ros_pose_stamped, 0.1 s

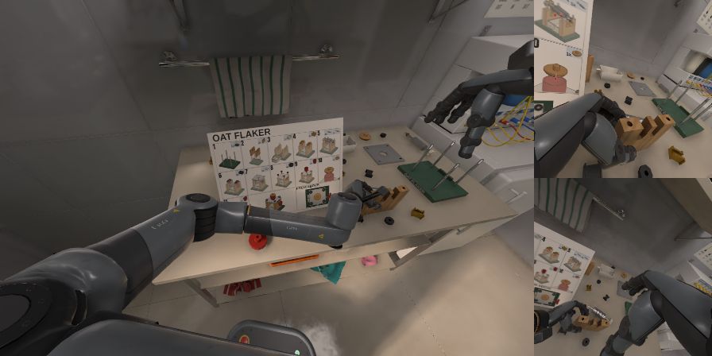R 499 -296 354, 0 0 -100, 100 0 0, 96, tips 17 -13 122, 29 106 123, 6 107 125, -18 107 121. L 542 -270 74, 15 -81 -56, -96 -26 11, 39, tips 17 -18 123, 26 -74 125, 6 -74 124, -13 -42 62. Base. Camera 129 12 561, 68 11 -73, 16 -99 0
right_pose: {position: {x: 0.4995, y: -0.2960, z: 0.3543}, orientation: {x: -0.707, y: -0.707, z: 0.000, w: 0.000}}
right_gripper: {position: 0.0960}
right_thumb: {thumb_x: 0.0172, thumb_y: -0.0129, thumb_z: 0.1219}
right_index: {index_x: 0.0291, index_y: 0.1060, index_z: 0.1235}
right_middle: {middle_x: 0.0056, middle_y: 0.1070, middle_z: 0.1246}
right_ring: {ring_x: -0.0180, ring_y: 0.1068, ring_z: 0.1211}
left_pose: {position: {x: 0.5420, y: -0.2703, z: 0.0739}, orientation: {x: 0.716, y: -0.517, z: 0.340, w: 0.322}}
left_gripper: {position: 0.0391}
left_thumb: {thumb_x: 0.0167, thumb_y: -0.0184, thumb_z: 0.1231}
left_index: {index_x: 0.0260, index_y: -0.0740, index_z: 0.1247}
left_middle: {middle_x: 0.0056, middle_y: -0.0739, middle_z: 0.1244}
left_ring: {ring_x: -0.0133, ring_y: -0.0416, ring_z: 0.0617}
base: {forward: 0.0000, left: 0.0000, turn_left: 0.000}

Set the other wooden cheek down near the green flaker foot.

right_pose: {position: {x: 0.4995, y: -0.2959, z: 0.3544}, orientation: {x: -0.707, y: -0.707, z: 0.000, w: 0.000}}
right_thumb: {thumb_x: 0.0173, thumb_y: -0.0130, thumb_z: 0.1221}
right_index: {index_x: 0.0291, index_y: 0.1059, index_z: 0.1235}
left_pose: {position: {x: 0.5402, y: -0.2647, z: 0.0897}, orientation: {x: 0.716, y: -0.517, z: 0.341, w: 0.323}}
left_gripper: {position: 0.0392}
left_thumb: {thumb_x: 0.0165, thumb_y: -0.0189, thumb_z: 0.1239}
left_index: {index_x: 0.0262, index_y: -0.0741, index_z: 0.1248}
left_middle: {middle_x: 0.0056, middle_y: -0.0747, middle_z: 0.1245}
left_ring: {ring_x: -0.0134, ring_y: -0.0409, ring_z: 0.0654}
